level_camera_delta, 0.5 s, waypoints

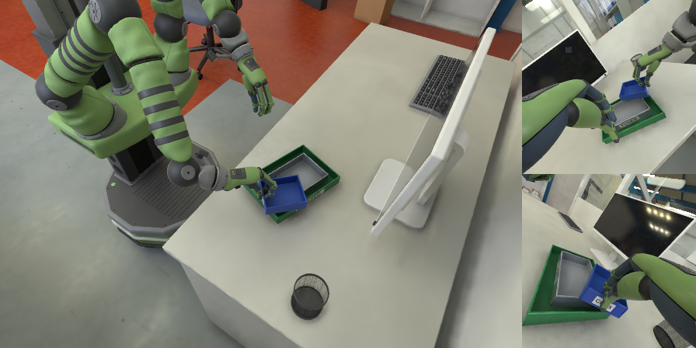R -1 739 506, 39 92 6, 91 -39 15, 2, tips 15 34 146, 23 51 144, 6 51 144. L -10 627 748, 14 98 -16, -63 21 75, 18, tips 15 -25 146, 23 -58 144, 6 -58 144. Camera 1578, 0 79 62, 100 0 0

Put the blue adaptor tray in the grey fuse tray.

R542500550501453500498t501511499i499494498m499495498 L500500500500500500500t500500500m500500500
